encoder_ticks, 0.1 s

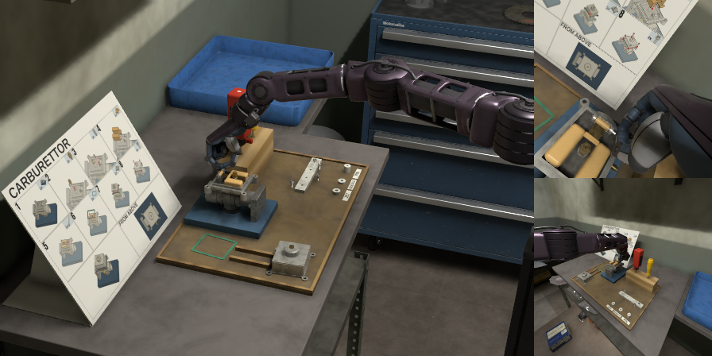R joints 95 119 -109 42 113 -48 0, 33 -771 1010, 20 15 -97, 19 -98 -12, 0, tips 14 35 90, 16 42 91, 6 37 53, -9 36 47, -19 35 43. Torso joints 752. Base. Camera 1495 -35 2002, -78 -34 -53, -40 91 1
3131,3406,803,2525,3328,1507,2048,0,14,35,90,16,42,91,6,37,53,-9,36,47,-19,35,43,752,0,0,2048

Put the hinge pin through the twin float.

3052,3434,855,2607,3307,1516,2117,0,16,42,89,17,35,90,6,37,54,-9,36,47,-18,35,43,752,0,0,2048
